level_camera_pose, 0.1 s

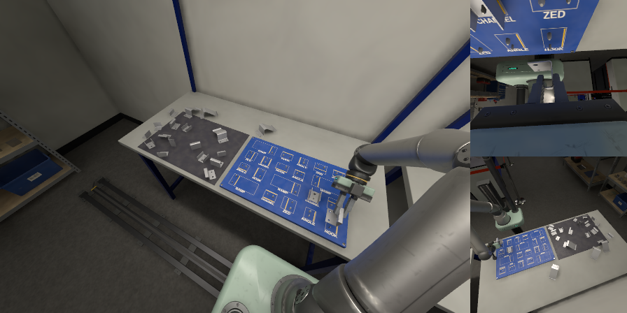R 376 559 204, -38 64 -67, 88 4 -47, 15. Base. Camera 660, 0 77 64, 100 0 0
R594640301462564433588504453015 B500500500

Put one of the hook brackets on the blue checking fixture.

R599645299462561430588500453007
